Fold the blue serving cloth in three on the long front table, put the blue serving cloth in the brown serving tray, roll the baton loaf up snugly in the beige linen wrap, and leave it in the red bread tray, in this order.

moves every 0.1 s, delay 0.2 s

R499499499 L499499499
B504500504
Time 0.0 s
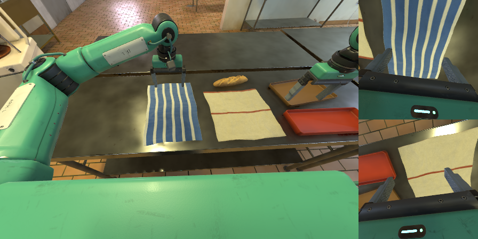C555 R616587333499600499400499496110e649508249 L488597362500600499400500496110e404561328

B515499513
B525499523
B528499525
B520499518
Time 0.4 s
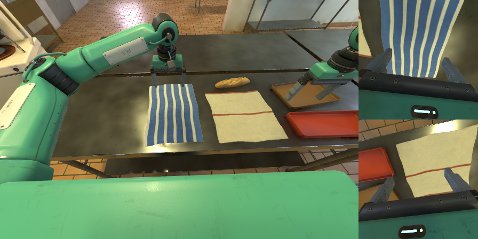C555 R616587334499600500400499496110e649509249 L488596363500600500400499496110e404561330

hold
R500495489
hold
hold
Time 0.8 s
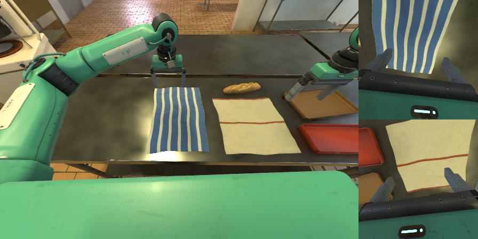C555 R616587331499600498400499496110e650508246 L488597361500600498400500496110e404560325

hold
hold
hold
hold
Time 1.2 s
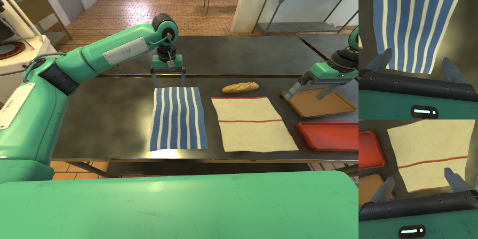C555 R616587333499600499400499496110e649508249 L488597363500600499400500496110e404561328

hold
hold
hold
R499500501
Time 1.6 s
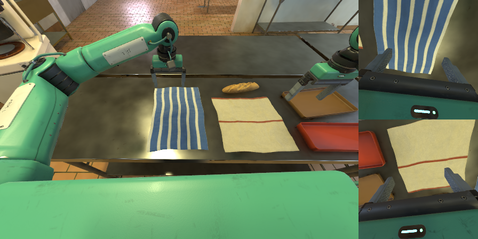C555 R616587333499600499400499496110e649509249 L488596362500600499400500496110e404560328

R501500502502500500500
R504501504504500501500
R507503507506499501500
R509504511508499502500
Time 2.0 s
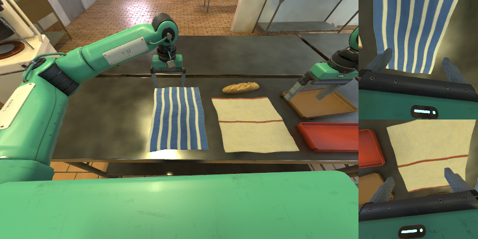C555 R617587333499600501400499496110e650509249 L488597362500600499400500496110e404560328

R511506515511499502500
R513507520513499502500e509518494
R514509523515498501500
R514509525516497501500
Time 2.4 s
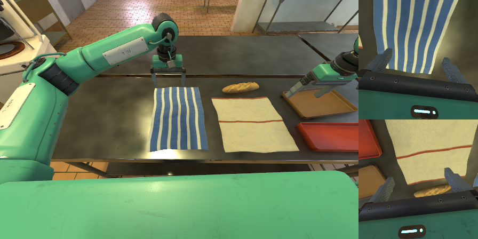C555 R621590340496599514400497495110e653515246 L488597362500600499400500496110e404560328

R514510528518496501500
R513510531520495501500e511538497
R511510534521495501500e511543498
R507510537522494500500e510547501
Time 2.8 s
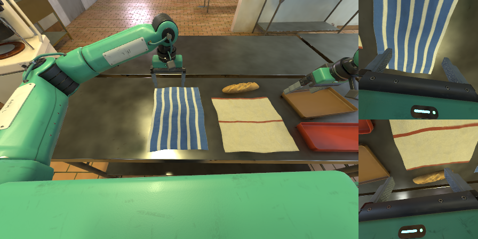C555 R626594350493594534401496490110e657525243 L488597362500600499400500496110e404561328

R501510540524492499500e508549505
R493508542525490498500e505550511
R485506544526489497500
R476504545528488496500e499556520
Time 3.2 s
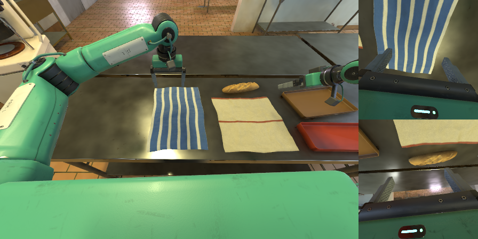C555 R629600368487576564403502478110e661543243 L488597362500600499400500496110e403561328

R464499545529486495500e495553525
R451492546531484493500e490551534
R441486545533482490500e486548539
R437479542536481485500e482542543
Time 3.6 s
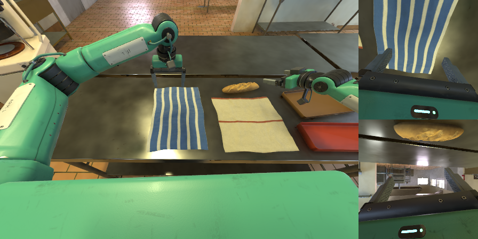C555 R617601388476547585409520463110e660564251 L488596362500600499400500496110e403560328

R438475535537482480500e480533544
R441475527536483476500
R440477519535482473500
R435481512535481472500
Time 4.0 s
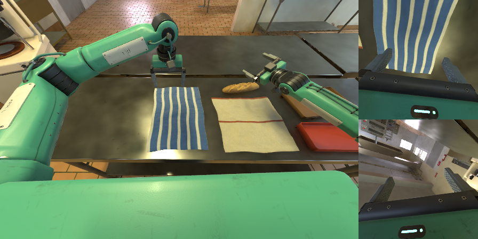C555 R591593405457509590430559461110e654581267 L488597362500600499400500496110e404560328

R429485505535480472500
R425492498534478471500
R422498491533476470500e473499543
R423506485532475469500e472496541
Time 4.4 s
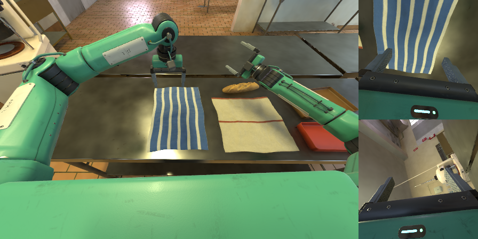C555 R563586410432488573470595487110e645586284 L488596362500600499400500496110e404560328

R428515481531474469500e471493540
R435522479530473468500e470488540
R445528478528473468500e471485536
R455532479526473467500e470483534
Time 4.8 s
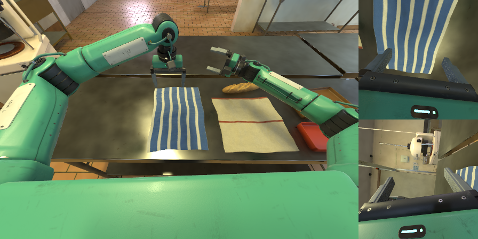C555 R532590403407498537511594531110e634585301 L488597362500600499400500496110e404560328

R465535482524473467500
R477536486522474467500
R488535490521475467500
R499531495518477468500e471478524
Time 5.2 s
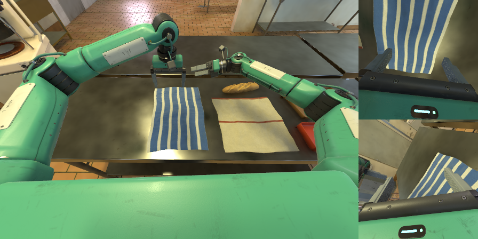C555 R516605395407535504528565571110e622578314 L488597362500600499400500496110e404560328

R507526500516478469500e471481521
R514521504514480470500
R518514508512483471500
R521508510511485472500
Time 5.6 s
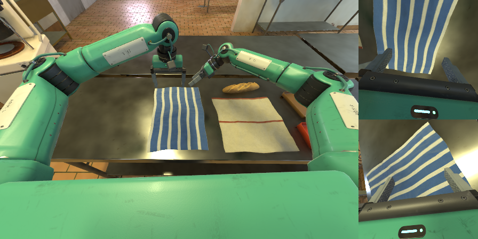C555 R516616394429570492523534591110e612568324 L488597362500600499400500496110e404560328

R522503511510487474500e476483513
R522498512508489477500
R521495512506491480500
R520492511505493482500
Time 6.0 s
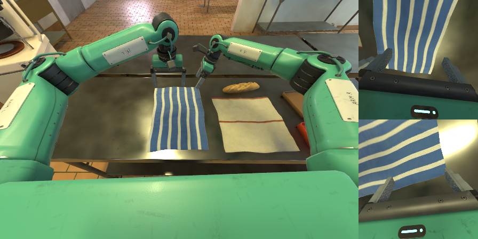C555 R526620399468595493508510599110e603558329 L488596362500600499400500496110e404560328

R517492508505494485500
R513492507504496488500e488493504
R509493505503497491500e489497504
R505496502501498494500e491501503
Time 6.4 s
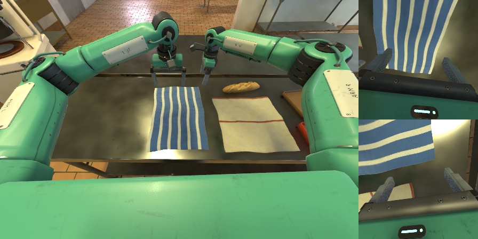C555 R534617404490600498500502600110e597551331 L489596362500600499400500496110e404560328

R503497501e494502502
hold
hold
hold
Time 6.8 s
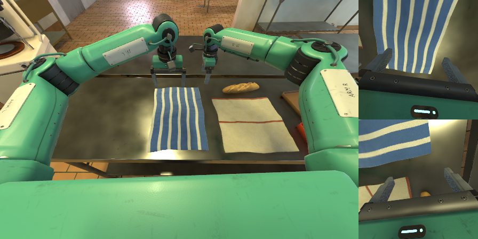C555 R537617406500600500497500600110e595551332 L489597362500600499400500496110e404561328

hold
hold
hold
R499498497
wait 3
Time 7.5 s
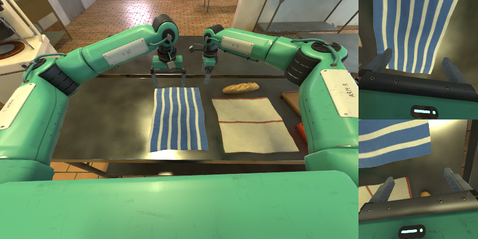C555 R536617406500600500497500600110e595551332 L488597362500600499400500496110e404561328

R499500499 L498502502500497500500
R499501500501500500491 L496505507500492500491e499497500
R498504501 L493510514500486500500
R497505501500500500491 L490513520501480500490
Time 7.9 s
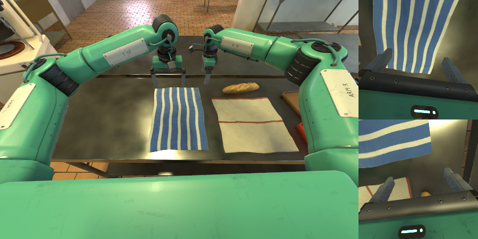C555 R536617406500600500497500600110e595551332 L488598362500600499400500494110e404561328

R496507502 L487518525501475500500
R495509503500500499490 L485522529500471499491
R495510503 L485523530500469499500
R495510503500500500491 L484523531501469500491
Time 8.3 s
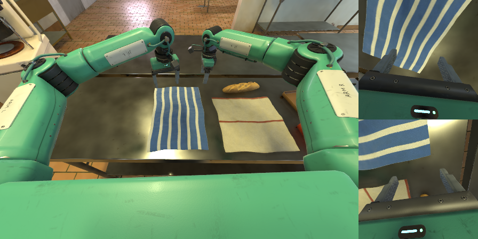C555 R535618407500600501497499600092e593552333 L484602371499600499405499467091e403561327

R495509502 L485523530501469500500
R495509502501500500491 L486522530501469500491
R495509503 L486522530501469500500
R496510503500500500490 L485522531501469500490
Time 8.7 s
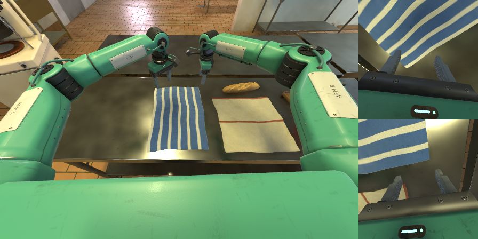C555 R533623409500600500497500600064e590555334 L477614385500600499433500425064e404565327

R496509503 L485522531501470500500
R495510503500500500494 L485522530501471500494
R495511504 L487523527501474500500
R494514504 L488523525501478500500
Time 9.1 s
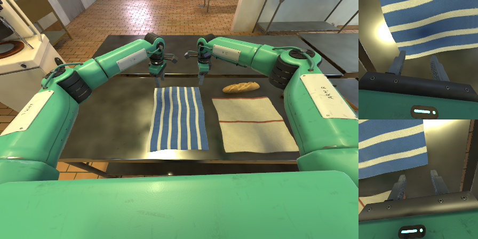C555 R531627410500600501497499600054e587557335 L472623397500600500468500405054e409569328

R493518504 L490524521501485500500
R493521505 L492524516501491500500
R492521506 L494523512501496500500
R493520505501500500497 L495520509501499500497
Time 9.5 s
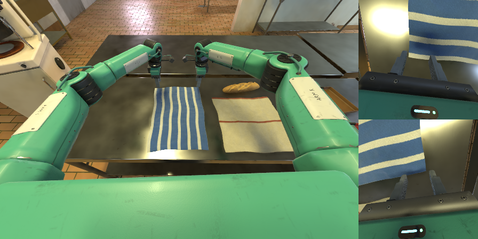C555 R529634413500600501497499600048e581561336 L467633408500600500500500400048e416573329

R494515503501500500497 L496515506501500500497
R497509501 L498509503
R498503500 L499503500
hold
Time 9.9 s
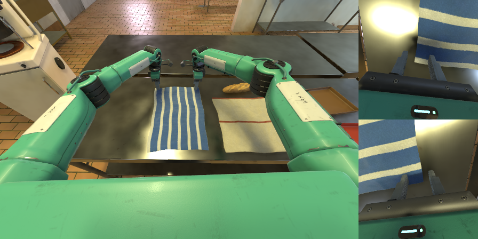C555 R526643415500600501496499600045e575567336 L464643413500600501504501400045e421576330

hold
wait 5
L500498497
L500497497
hold
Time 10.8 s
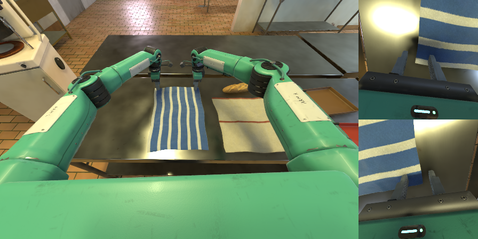C555 R526643416500600501496499600045e573567336 L464643414500600501504501400045e422577330

hold
hold
R501500499 L500500498
R501501499 L500501498
R501503498 L499503498
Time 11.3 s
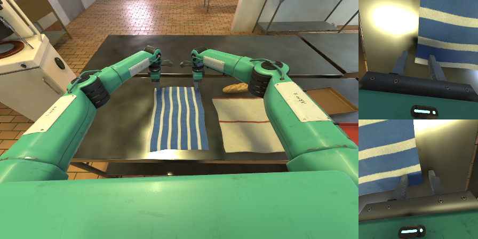C555 R526643416500600501496499600045e573567336 L464643413500600501504501400045e421576330

R501504498 L499504498
R502504498 L499504497
R501504498 L500504497
R501505498 L500504498
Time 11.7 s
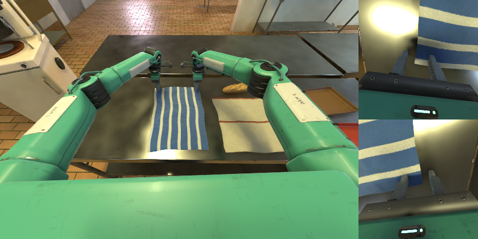C555 R526645416500600501496499600045e573568336 L464645413500600501504501400045e422577329

R501505498 L500505498
R500499498 L500497498
L500495499
hold
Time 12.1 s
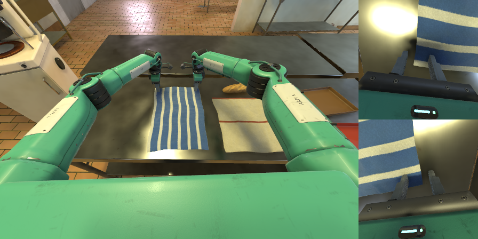C555 R526646416500600501496499600045e573569337 L464647413500600501504501400045e422578330

L500499498
hold
hold
L499500499
R501501498 L499502499
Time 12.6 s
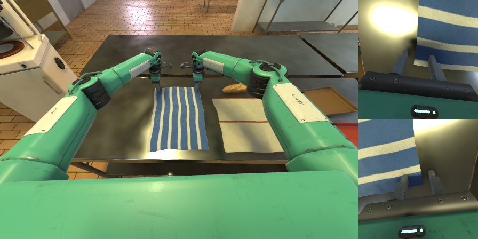C555 R526646416500600501496499600045e573569336 L464646413500600501504501400045e421578329

L500503499
R501502498 L500503499
R501502497500500500490 L501502498500500500490
R501502496 L501501496
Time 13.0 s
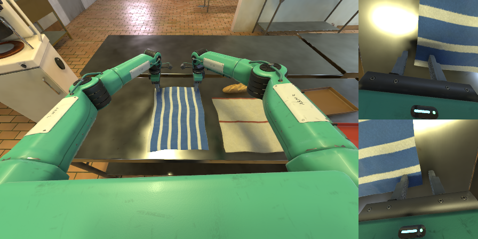C555 R526646416500600501497499600045e573569336 L464647413500600501504501400045e422578329

R501502495500500500488 L500500495500500500488
R500502494 L500500494
R500501494500500500490 L500501494500500500490
R500502494500500500490 L500501494
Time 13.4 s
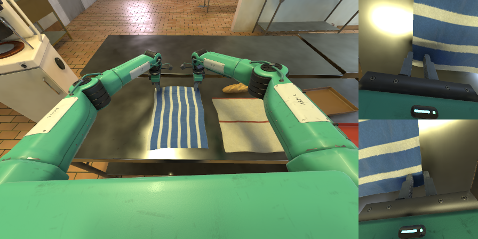C555 R526646415500600501497499600023e574569336 L464647412500600501504501400023e421579329

R500502494500500500493 L500502494500500500494
R500502493500500500493 L500502494500500500494
R501502494500500500495 L500502494500500500495
R501502495
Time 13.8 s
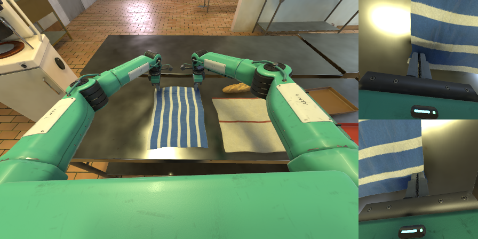C555 R526646413500600501497499600003e576569336 L464647411500600501504501400004e419579329

L499503497
hold
hold
R500500498 L499500498
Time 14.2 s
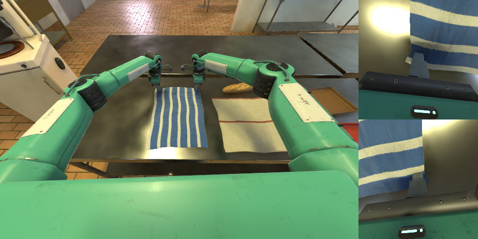C555 R527646412500600501497499600000e578568336 L464647410500600501504501400000e417579329

R500498498500500500510 L499498498499500500510
R500495499500500500509 L499495499500500500509
R500493500500500500525 L500491500500500500516
R499492501 L500490502
R499493502500500500528 L500491503500500500531
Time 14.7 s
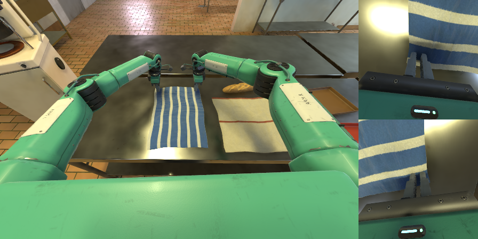C555 R527646412500600501497499600008e578568336 L464647409500600501504501400008e417579328

R500496503 L500494504
R500498504500500500506 L500496503500500500506
L499498502
R500499500 L500498501
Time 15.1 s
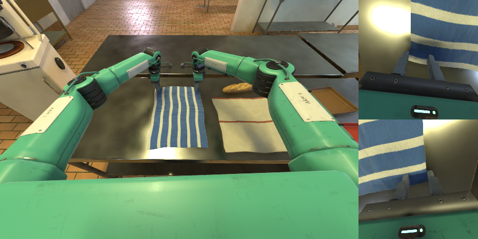C555 R526643413500600501497499600040e577567336 L464644411500600500504501400041e419577329

R500499499
L500498498
hold
hold
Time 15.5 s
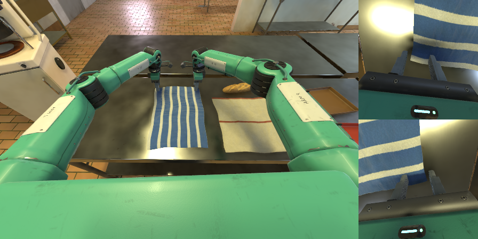C555 R526643414500600501497499600046e576567336 L464643412500600500504500400047e420577329

R500500499 L500500499
R500504501 L500505502
R499509503 L499511504
R499511503 L499515503
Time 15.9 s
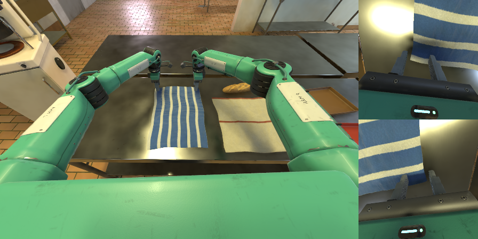C555 R526644414500600501497499600046e575567336 L464643412500600500504500400047e420577329

R500511501 L499514502
R500510499 L500511500
R500508499 L500510500
R500506500 L500507500
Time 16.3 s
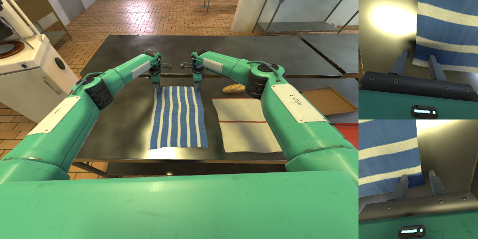C555 R526646417500600501497499600046e571570337 L464648414500600500504500400047e425578330

hold
L500506499
hold
hold
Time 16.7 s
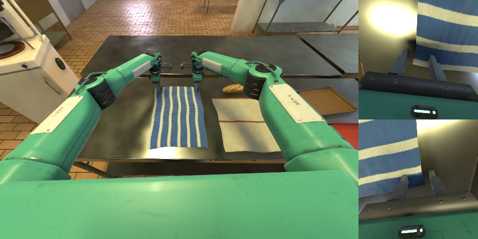C555 R526646417501600500497500600046e570570338 L463648415499600499504499400047e426578331

R500505499
R500504499500500500500 L500505499500500499500
R500503500 L500504499499500499500
R500503499500500500500 L500503499
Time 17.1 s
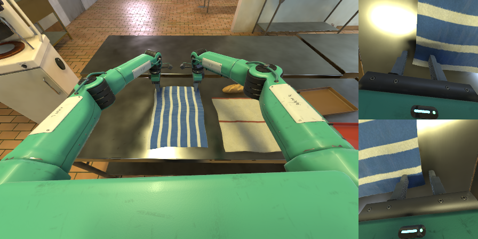C555 R526646417501600500497500600046e570570337 L463647415500600499504499400047e426578331

hold
L500503499501500500500
hold
hold
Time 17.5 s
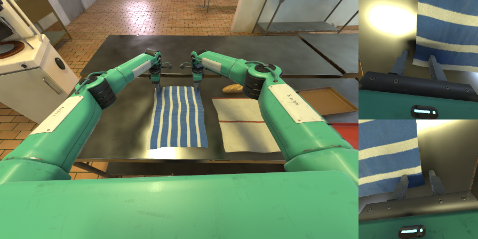C555 R526646417501600499496501600046e570570337 L464647414500600498503498400047e426578331

hold
R500502499500500501500 L499503499500500500500
R500502498500500501492 L499503499500500500492
R501502497 L500503497
R501502496500500500493 L500503496501500499484
R501502496 L499503495
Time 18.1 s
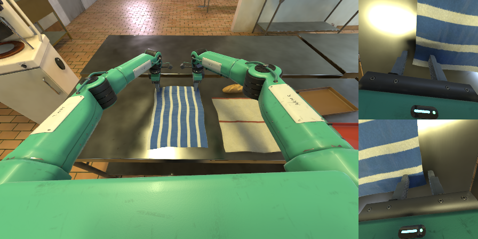C555 R526646417500600498496502600042e570570337 L464648414500600497503497400047e427578331

R500502496501500500492 L499503495500500500477
R501502495 L500503495
R501503495500500500492 L501503495500500500484
R501503496 L500503495
